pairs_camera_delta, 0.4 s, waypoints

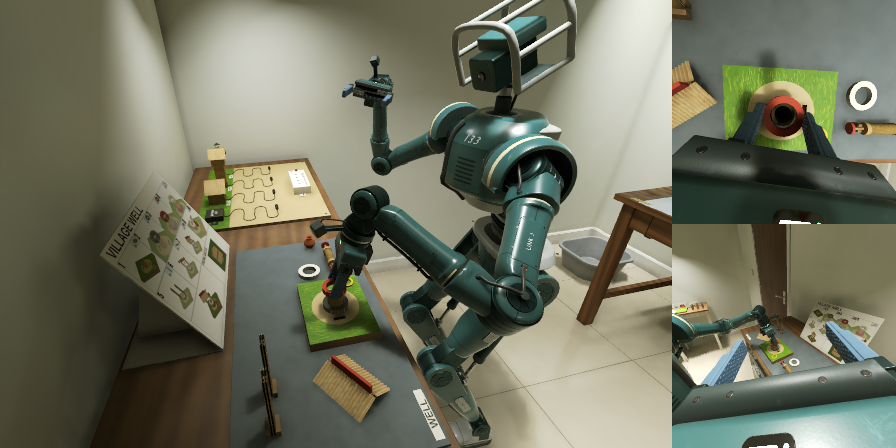R 83 -370 1020, -33 51 -79, -93 -31 19, 110. L -3 132 763, -33 84 44, -5 -48 87, 53. Base. Camera 1409, -2 -88 -48

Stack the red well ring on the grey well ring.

R: position x=+0 y=+0 z=+0 | L: position x=+0 y=+4 z=+4 rotation rx=-0.5 ry=+0.0 rz=+0.0 grip=-3 | base forward=+0 left=+0 turn_left=+0.0
